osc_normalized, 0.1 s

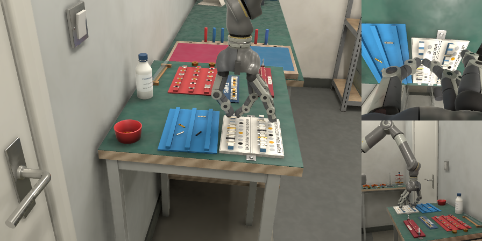R 441 -295 57, 1 6 -100, -98 21 0, 1, tips 0 -13 176, 30 101 173, 0 11 178, -30 101 173. Base. Camera 636 616 536, -4 -87 -49, -100 5 -1

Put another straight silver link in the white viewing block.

[0.002, 0.014, -0.022, 0.000, 0.000, 0.000, 1.00, 0.000, 0.000, 0.000, 0.000, 0.000, 0.000, 0.000, 0.000, 0.000, 0.000, 0.000, 0.000, 0.000, 0.000, 0.000]
